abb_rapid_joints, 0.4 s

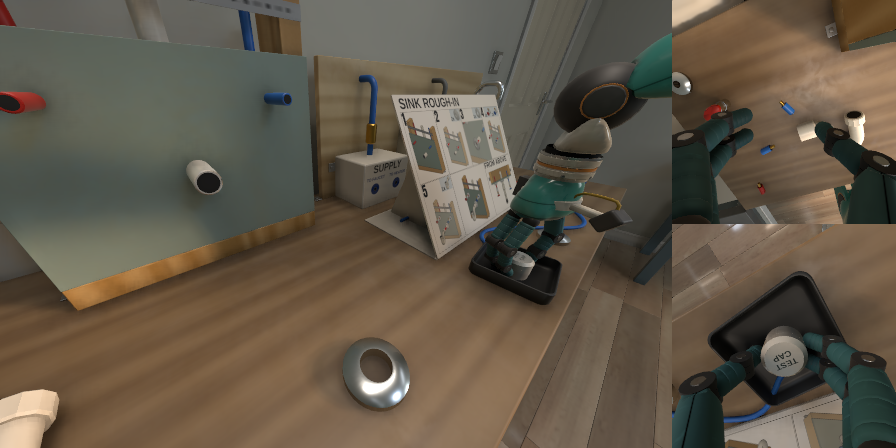R joints 76 82 -94 104 89 -59 -51, 409 -384 25, 1 -1 -100, 0 100 -1, 36, tips 0 -28 145, 12 27 147, -12 25 146. L joints 88 95 -82 109 -78 81 -59, 401 404 203, 1 0 -100, 0 -100 0, 63, tips 0 40 146, 12 -39 147, -12 -39 147. Torso joints 485. Base. Head -14 30. Camera 196 -22 266, 84 -21 -50, -24 -97 0
T_ROB_R: MoveAbsJ [76.1,81.7,-93.8,103.7,88.6,-59.1,-51.4], vmax, fine, tool0;
T_ROB_R: g_MoveTo 36.4;
T_ROB_R: Set_thumb [0.0,-27.8,145.5];
T_ROB_R: Set_index [11.5,26.8,147.2];
T_ROB_R: Set_middle [-11.5,24.7,146.5];
T_ROB_L: MoveAbsJ [88.5,95.4,-81.8,108.7,-77.7,80.9,-58.6], vmax, fine, tool0;
T_ROB_L: g_MoveTo 62.5;
T_ROB_L: Set_thumb [0.0,40.3,145.9];
T_ROB_L: Set_index [11.5,-39.3,146.8];
T_ROB_L: Set_middle [-11.5,-39.3,146.8];
Set_torso [484.8];
Set_base [0.0,0.0,0.0];
Set_head [-14.0,30.0];

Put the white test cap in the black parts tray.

T_ROB_R: MoveAbsJ [76.7,82.3,-93.5,104.3,88.9,-59.9,-51.4], vmax, fine, tool0;
T_ROB_R: g_MoveTo 55.8;
T_ROB_R: Set_thumb [0.0,-38.8,145.4];
T_ROB_R: Set_index [11.5,37.9,147.0];
T_ROB_R: Set_middle [-11.5,36.9,146.5];
T_ROB_L: g_MoveTo 63.5;
T_ROB_L: Set_thumb [0.0,41.1,146.1];
T_ROB_L: Set_index [11.5,-39.7,146.9];
T_ROB_L: Set_middle [-11.5,-39.7,146.9];
Set_base [0.1,0.0,0.0];
